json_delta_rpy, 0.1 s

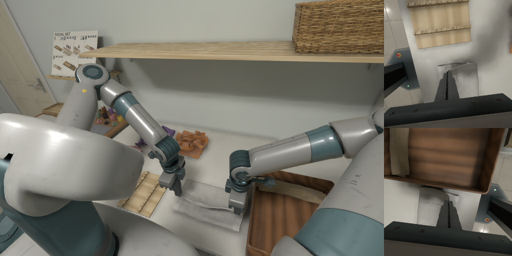R 422 -168 894, 10 0 -99, -99 1 -10, 3. L 426 78 894, 10 -1 -100, 100 -1 10, 2. Base. Camera 2 -189 1533, 77 33 -54, 35 -93 -7

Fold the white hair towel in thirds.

{"right": {"position": {"x": -3.4, "y": 0.5, "z": -9.1}, "rotation": {"roll": 0.1, "pitch": 0.9, "yaw": 0.0}}, "left": {"position": {"x": -3.7, "y": 0.7, "z": -8.6}, "rotation": {"roll": 0.0, "pitch": 0.8, "yaw": 0.0}, "grip": 0.01}}
